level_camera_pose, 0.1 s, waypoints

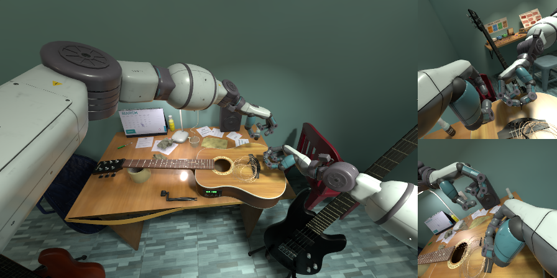R 236 492 442, -88 45 13, 16 3 99, 0, tips 24 46 134, 28 67 136, 9 55 81. L 237 426 524, 28 93 -24, -96 26 -9, 5, tips 24 -40 133, 27 -76 135, 8 -54 93. Base. Head -6 40. Camera 637, 0 64 76, 100 0 0
R559623360412545513516503599000t500500500i500500500m500500500 L559606381528593476404526491005t500500500i500500500m500500500 B500500500 E500500

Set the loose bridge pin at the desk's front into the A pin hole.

R555629362412546513516502599000t501504498i500497498m500500501 L559606381528593476404526491004t500499499 E496500
